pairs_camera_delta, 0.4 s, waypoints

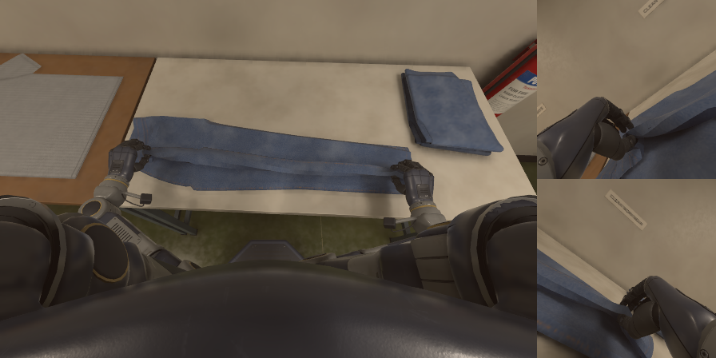R 405 -22 648, 3 -35 94, 3 -94 -35, 10, tips 17 36 123, 21 60 127, 4 61 126, -14 63 123, -31 66 112. L -408 -89 676, 3 -35 94, -3 93 35, 11, tips 16 -34 123, 21 -59 127, 3 -62 127, -14 -62 123, -31 -66 112. Base. Head 0 66. Camera 1459, 0 -41 -91

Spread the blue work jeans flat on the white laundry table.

R: position x=+0 y=+3 z=-4 rotation rx=-4.4 ry=+0.1 rz=-0.1 grip=+49 thumb thumb_x=-1 thumb_y=-25 thumb_z=+2 index index_x=+0 index_y=+24 index_z=-2 middle middle_x=+0 middle_y=+23 middle_z=+0 ring ring_x=+1 ring_y=+21 ring_z=-1 little little_x=+3 little_y=+19 little_z=-2 | L: position x=+0 y=+3 z=-4 rotation rx=-4.9 ry=-0.1 rz=+0.0 grip=+48 thumb thumb_x=-1 thumb_y=+25 thumb_z=+1 index index_x=-1 index_y=-24 index_z=-2 middle middle_x=+1 middle_y=-21 middle_z=-2 ring ring_x=+1 ring_y=-22 ring_z=-2 little little_x=+4 little_y=-20 little_z=-3 | base forward=+1 left=+0 turn_left=+0.0
